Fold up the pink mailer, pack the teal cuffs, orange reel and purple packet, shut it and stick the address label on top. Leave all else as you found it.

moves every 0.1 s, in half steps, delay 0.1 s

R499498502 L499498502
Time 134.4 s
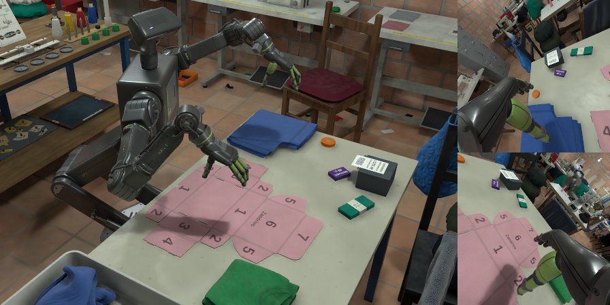C533 R500719555499600500599501489096t515488623i521606624m504606625r487607622l472604602e426725554 L550694661500600499401500511096t515512623i521394624m504394625r487393622l472396602e512672735

R499494502 L499494502
R499486502e500490500 L498488503e499488497
R499474502e500480500 L498476503e501476498
R498464503e502470501 L498464503e501466498
R498456503e500462500 L499458502e499460497
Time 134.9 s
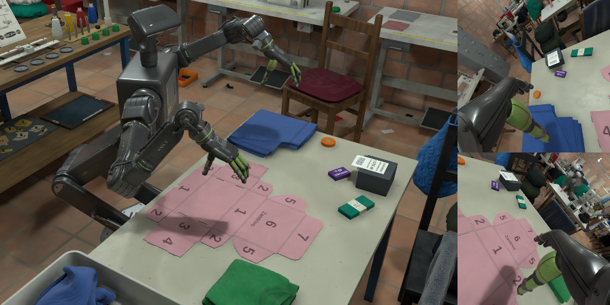C533 R500716555499600500599501489096t515488623i521606624m504606625r487607622l472604602e426722554 L550690661500600500401500511096t515512623i521394624m504394625r487393622l472396602e512670735

R499448502e498452499 L499448502e497454494
R499446502e499450497 L499446502e497452494
R499452502e500456500 L496452502e498456496
R499456502e500462500 L496458502e499460497
R498458503e500462500 L498458503e499460497
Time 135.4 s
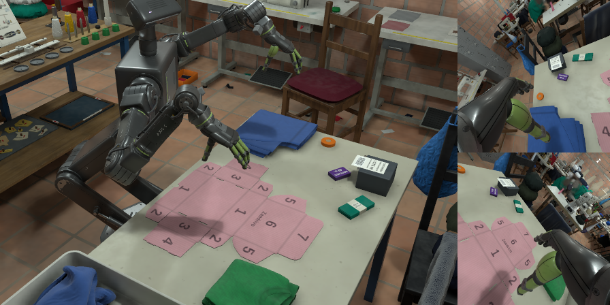C533 R500703555499600500599501489096t515488623i521606624m504606625r487607622l472604602e426710554 L550678661500600500401500511096t515512623i521394624m504394625r487393622l472396602e511658735

R498458503e500464500 L499460502e501462498
R498458503e500462500 L499458502e501460498
R499454502e500460500 L498456503e499456497
R499456502e500462500 L498458503e499458497
R498456503e500462500 L498458503e499460497
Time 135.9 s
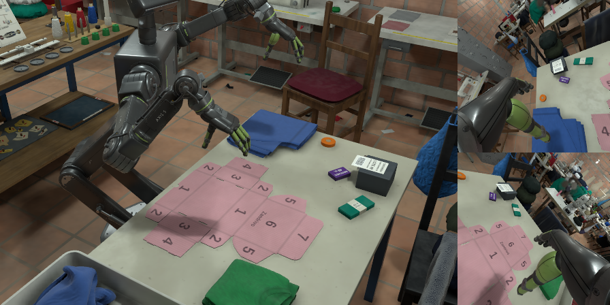C533 R500692555499600500599501489096t515488623i521606624m504606625r487607622l472604602e426699554 L550667661500600500401500511096t515512623i521394624m504394625r487393622l472396602e511647735

R498460503e500464500 L496460502e499462497
R498462503e500466500 L496462502e499462497
R499462502e500466500 L498462503e500464496
R499460502e500464500 L499460502e500464496
R496460502e500464500 L499460502e502462497
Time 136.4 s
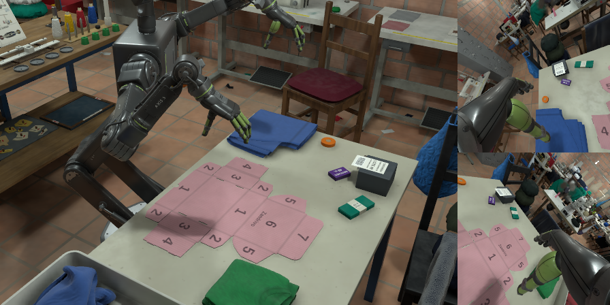C533 R500682555499600500599501489096t515488623i521606624m504606625r487607622l472604602e426688554 L550656661500600500401500511096t515512623i521394624m504394625r487393622l472396602e511637735

R496456502e500462500 L496456502e501458498
R498454503e502460501 L498456503e499456497
R498456503e502462501 L498458503e499458497
R498464503e501470503 L498466503e503462499
R499476502e501480503 L496476502e503474499
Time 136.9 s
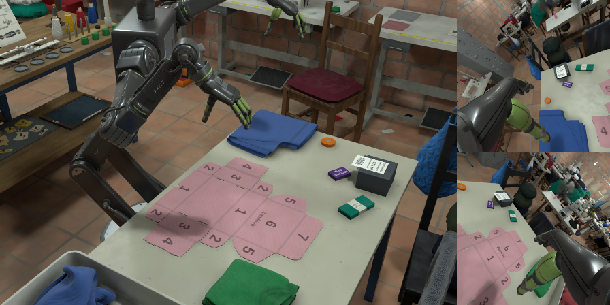C533 R500672555499600500599501489096t515488623i521606624m504606625r487607622l472604602e426677554 L550646661500600500401500511096t515512623i521394624m504394625r487393622l472396602e511625735

R499488502 L498488503e501488498
hold
hold
R496494502
hold
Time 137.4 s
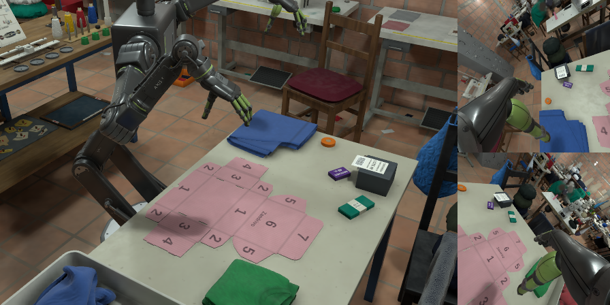C533 R500669555499600500599501489096t515488623i521606624m504606625r487607622l472604602e426675554 L550644661500600500401500511096t515512623i521394624m504394625r487393622l472396602e512622735

hold
B499496496
B495488486
B490478474
B486468462
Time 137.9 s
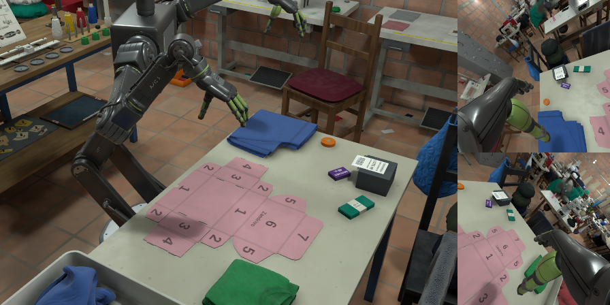C533 R496668551499600500599501486096t515488623i521606624m504606625r487607622l472604602e423675552 L549644656499600499401500514096t515512623i521394624m504394625r487393622l472396602e511622732

B482459453
B478453445
B477450442
B477450440
B478452443
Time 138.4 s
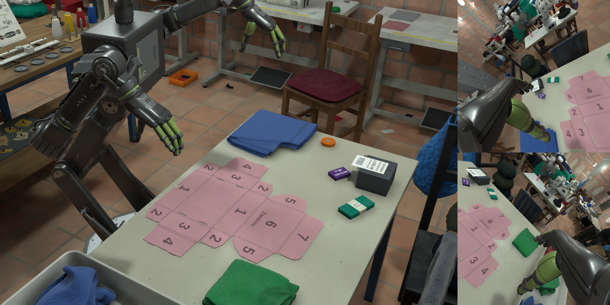C533 R452669516500600501595501467096t515488623i521606624m504606625r487607622l472604602e385675535 L524643609500600500406500533096t515512623i521394624m504394625r487393622l472396602e504622695

L505498512 B479455446
B482462454
B486469463
B491479475
B495489487
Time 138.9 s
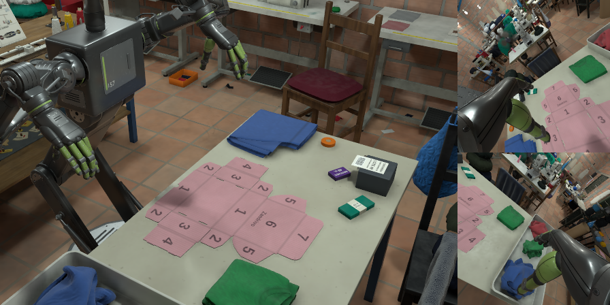C533 R409669496500600501587500451096t515488623i521606624m504606625r487607622l472604602e343674524 L496643574500600500413500549096t515512623i521394624m504394625r487393622l472396602e491622661

hold
hold
hold
hold
hold
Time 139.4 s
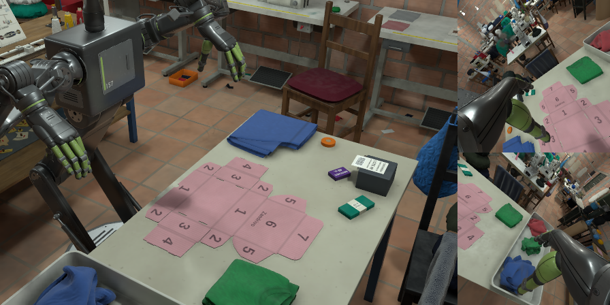C533 R408668496499600500587501451096t515488623i521606624m504606625r487607622l472604602e338674524 L496644574499600499413500550096t515512623i521394624m504394625r487393622l472396602e489622657

hold
hold
hold
hold
hold
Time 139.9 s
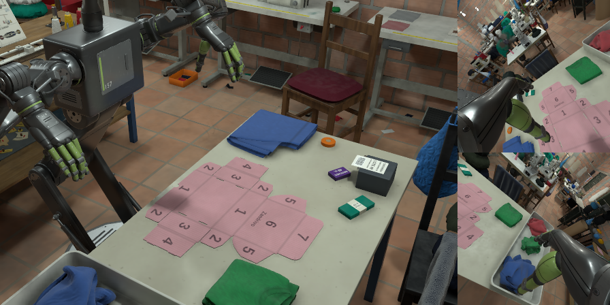C533 R406669495499600500587501450096t515488623i521606624m504606625r487607622l472604602e338675524 L494643573500600500413500550096t515512623i521394624m504394625r487393622l472396602e489622656

Rm500498500
Ri498500500m500481499r500489501l500498501
Ri496500500m500456485r500458494l502476507
Ri495500500m502446462r502437467l506446496
Rm502460457r503451448l507440468
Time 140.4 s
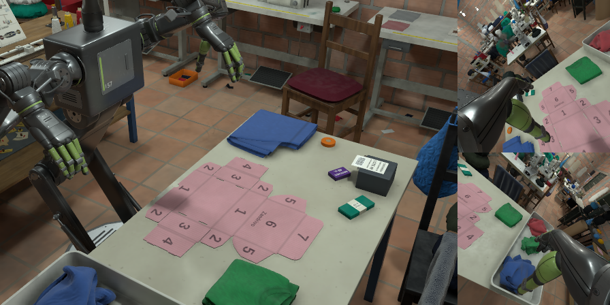C533 R406669495500600500587501450085t515488623i518605624m504571616r487575619l473588608e338675524 L494643572500600500413500550096t515512623i521394624m504394625r487393622l472396602e488622656

Ri498500500m502484470l505463455
Rl501490466
Rm500499494l500500486
Rm500500496r500500498l500502495
Rr500501496l500501497 L498498503
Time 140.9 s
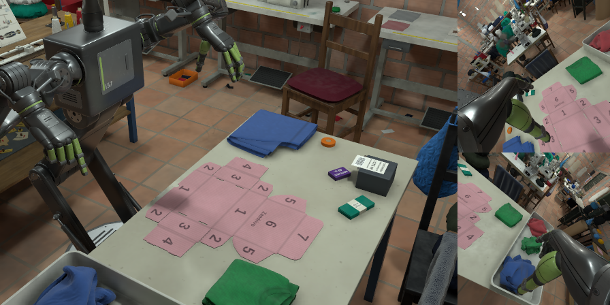C533 R407669495499600500587501450072t515488623i515605624m506543576r490539570l478538562e338675524 L494643573500600500413500550096t515512623i521394624m504394625r487393622l472396602e489622656

L496502502499500502500
Rr500500498 L491506499499502506500
Rr500500499 L487512499497502512500
L480518498496504519500e505510499
L474524497496504523500e506510501
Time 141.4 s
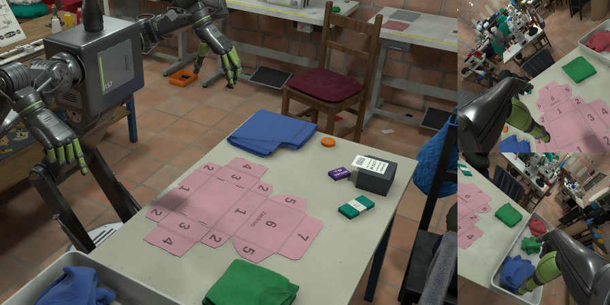C533 R407669495499600500587501450072t515488623i515606624m506544575r490540566l478539560e338675524 L492646572493600498414495551096t515512623i521394624m504394625r487393622l472396602e489623656

L470526496496504528500e507514500
L464528495493504533500e512522500
L457528494492504537500e513526498
L450528494494502543500e512526500
L445526496494502547500e512528503
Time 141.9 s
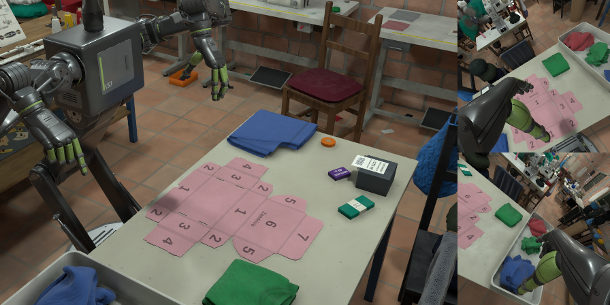C533 R407669495499600500587501450072t515488623i515606624m506544575r490540566l478539560e338675524 L481653569464593494421473555096t515512623i521394624m504394625r487393622l472396602e492628657

L440520496492500553500e515536502
L438512499494498559500e516536505
L436504500495498564500e515538506
L436494503496496567500e515542506
L440484505499492571500e516546509
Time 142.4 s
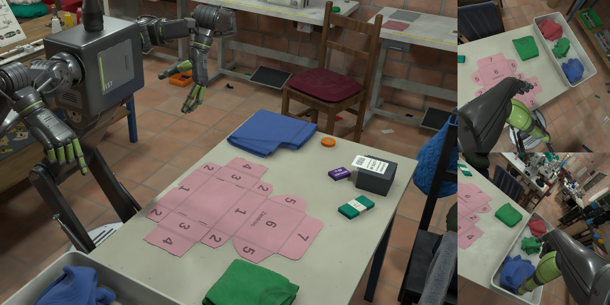C533 R407669495499600500587501450072t515488623i515606624m506544575r490540566l478539560e338675524 L463656568421561490445439556096t515512623i521394624m504394625r487393622l472396602e496637659

L446474506502490577500e515548511
L453462505503490583500e514552512
L469452505507488585500e512552511
L484444504512486588500e510554510
Re503502499 L501442505515486590500e509556517
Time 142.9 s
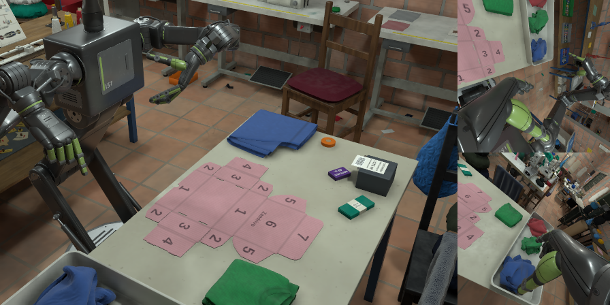C533 R407669495500600500587501450072t515488623i515606624m506544575r490540566l478539560e338675524 L450645568402492481497414550096t515512623i521394624m504394625r487393622l472396602e500650662

L520440505520486594500e507556516
L543444502523488596500e504562521
L560450500525490597500e501560522
L578466496530490600500e500560521
L594482497533492602500e498560527
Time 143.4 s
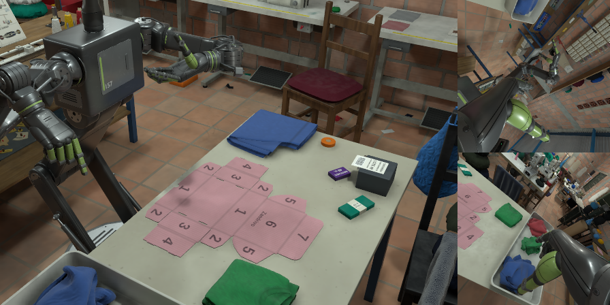C533 R406669495500600500587501450072t515488623i515606624m506544575r490540566l478539560e338675524 L460629567438430463559428538096t515512623i521394624m504394625r487393622l472396602e502665668

L604502495535496603500e496558528
L610522497535498603500e493558528
L615544497537500604500e489560531
L609566498537504604500e488556530
L601588501537508604500e486552529
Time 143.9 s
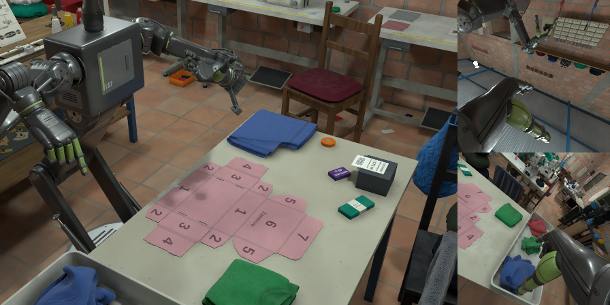C533 R407669495500600500587501450072t515488623i515606624m506544575r490540566l478539560e339675524 L491632563517426435596498527096t515512623i521394624m504394625r487393622l472396602e501681676

L589606502535510603500e484552532
L572616507532512601500e482550531
L554626510532514601500e478548534
L538632515530516600500e478544534
L521636519529516598500e478540534
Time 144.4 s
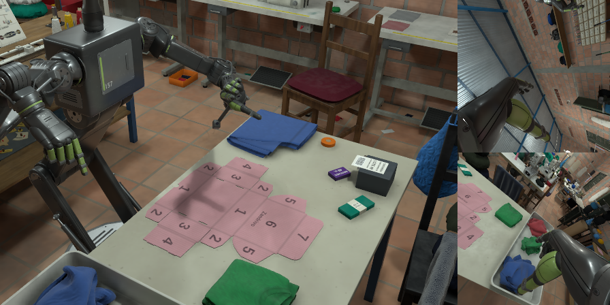C533 R407669495500600500587501450072t515488623i515606624m506544575r490540566l478539560e339675524 L516668563552498414556576532096t515512623i521394624m504394625r487393622l472396602e497694686

L512644519537512588500e476540530
L506632517543510569500e480532519
L498616520542512552500e481526512
L487604523540516544500e483524509
L484594528538516538500e487518506
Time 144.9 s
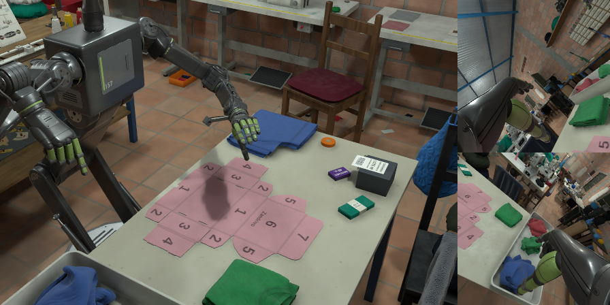C533 R407669495500600500587501450072t515488623i515606624m506544575r490540566l478539560e339675524 L517703567527553419507583556096t515512623i521394624m504394625r487393622l472396602e491703693

L476580530534518533500e488516505
L475566532529518526500e489514503
L482554531526518515500e491510499
L489542531525518505500e496506495
L493536528523518500500e498504492
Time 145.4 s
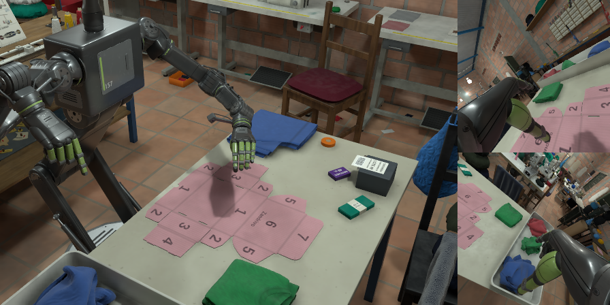C533 R407669495500600500587501450072t515488623i515606624m506544575r490540566l478539560e339675524 L510726576496580440499560580096t515512623i521394624m504394625r487393622l472396602e488708694

L497530526521518496500e499504490
L498526527518516497500e499502490
L497522526517514498500e499502490
L498518524514514499500e498502492
L496516523512512500500e500502493
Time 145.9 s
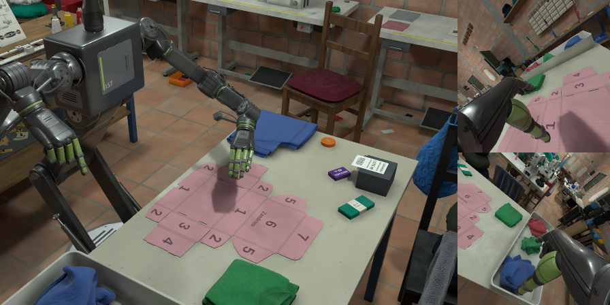C533 R407669495499600500587501450072t515488623i515606624m506544575r490540566l478539560e339675524 L509735584490589456513545588096t515512623i521394624m504394625r487393622l472396602e487709693

L497514521510510499500e500500496
L497510517507508500500e499500495
L497506512506506501500e500500493
L497504510504504500500e500502496
hold
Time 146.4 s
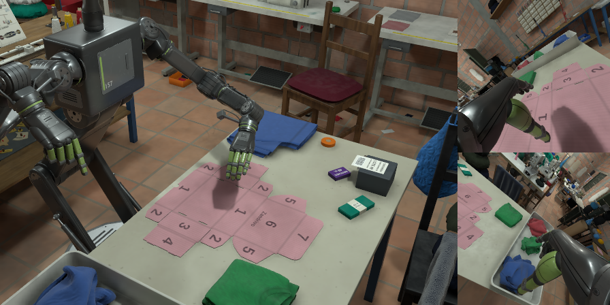C533 R407669495499600500587501450072t515488623i515606624m506544575r490540566l478539560e339675524 L508738588486592464520538590096t515512623i521394624m504394625r487393622l472396602e487709691

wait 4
L500496504
hold
hold
hold
R499500502
R501506503502502501500
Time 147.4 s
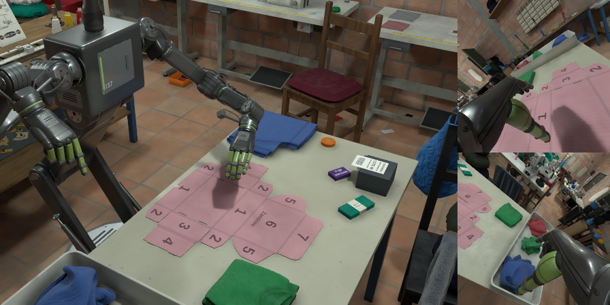C533 R407669495499600500587501450072t515488623i515606624m506544575r490540566l478539560e339675524 L508738589486593465520537590096t515512623i521394624m504394625r487393622l472396602e487709692

R506518501502504504500
R511534502504506505500
R513548501508508507500e511524502
R520562502508510509500e517534503
R525572505507510511500e519536504
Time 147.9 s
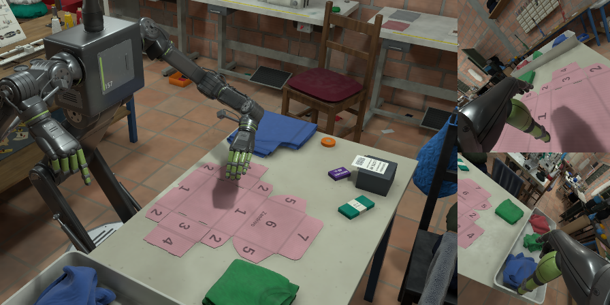C533 R408676494496600504584506447072t515488623i515606624m506544575r490540566l478539560e339678524 L508738589486593465520537590096t515512623i521394624m504394625r487393622l472396602e487709692

R528584511506510513500e519540507
R533594519508512514500e526546508
R538600526507512516500e529548510
R544608537506510517500e532552512
R547610548504506516500e537554516
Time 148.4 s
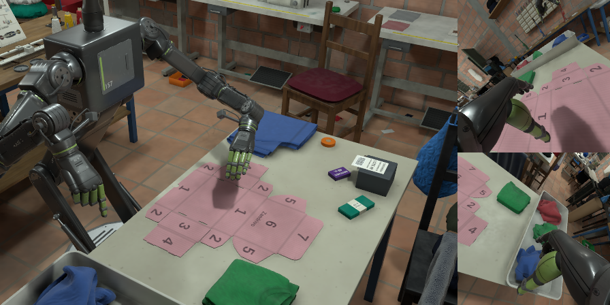C533 R417701498484598513577521439072t515488623i515606624m506544575r490540566l478539560e346690526 L508738589486593465520537590096t515512623i521394624m504394625r487393622l472396602e487709692

R553610560503504515500e542556519
R556604571499504513500e544556523
R560600585496500511500e548556525
R563592596495498509500e550554529
R564584609493494505500e553552533
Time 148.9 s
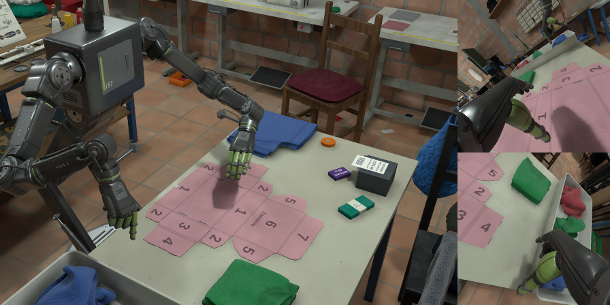C533 R431730515471594516571532437072t515488623i515606624m506544575r490540566l478539560e357704531 L508738589486593465520537591096t515512623i521394624m504394625r487393622l472396602e487709692

R564574618490492501500e554548538
R561560623490490497500e556544539
R560548632491486492500e557540542
R557536634490484490500e557536542
R551522636490484485500e554530543
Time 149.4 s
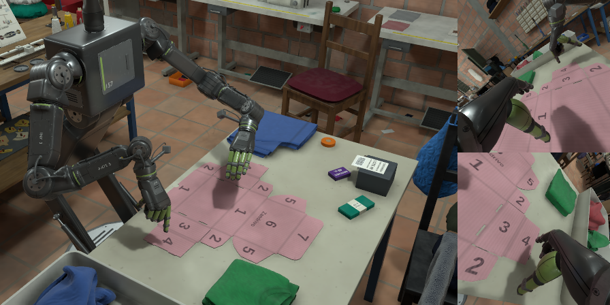C533 R448749546470595506576527441072t515488623i515606624m506544575r490540566l478539560e372717541 L508738589486593465520537591096t515512623i521394624m504394625r487393622l472396602e487709692

R547514635492484482500e553528544
R539502633493484480500e549522544
R529494625496484479500e545518542
R524486618497484477500e541514537
R518484609499484478500e537512535
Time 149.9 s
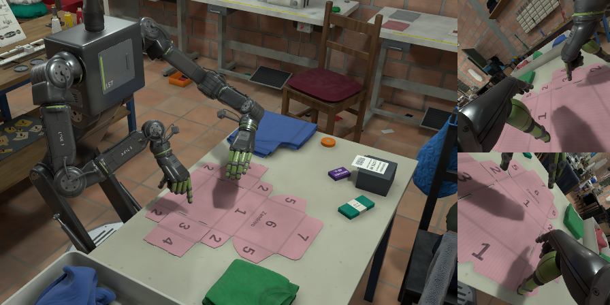C533 R460752578485599495586511450072t515488623i515606624m506544575r490540566l478539560e386724553 L508738589486593465520538590096t515512623i521394624m504394625r487393622l472396602e487709692

R511480597500486479500e532508532
R507480587500488479500e528506528
R502480573501490482500e524504523
R500482560502490485500e519502520
R499484546502492489500e513502514
